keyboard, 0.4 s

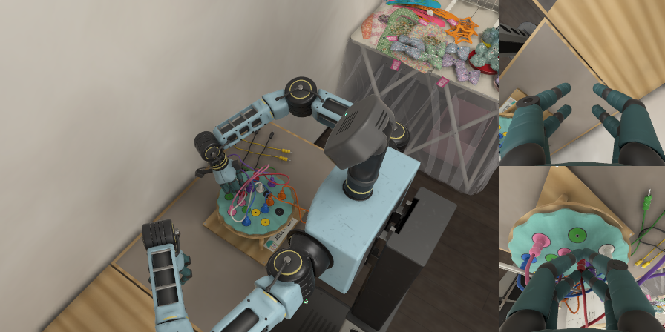R -36 1203 847, 36 93 1, -3 1 100, 0, tips 18 -4 132, 19 7 134, -19 7 133, -19 -8 132. L -200 1130 507, 0 100 0, -98 0 -19, 30, tips 18 23 131, 19 -23 131, -19 -23 131, -19 23 131. Base. Camera 1360, 0 79 61, 100 0 0

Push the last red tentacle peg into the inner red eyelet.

R> f5 s2 j7
